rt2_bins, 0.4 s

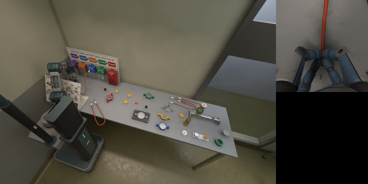R 242 -549 32, 3 -2 -100, 97 24 3, 9, tips 0 -14 157, 14 0 158, 0 14 156, -13 0 155. Base. Camera -811 338 1183, 15 -65 -75, -96 -29 6

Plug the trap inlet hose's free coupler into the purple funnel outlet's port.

0 140 134 181 127 126 87 255 128 120 134 139 128 138 128 139 138 117 128 137 128 128 128
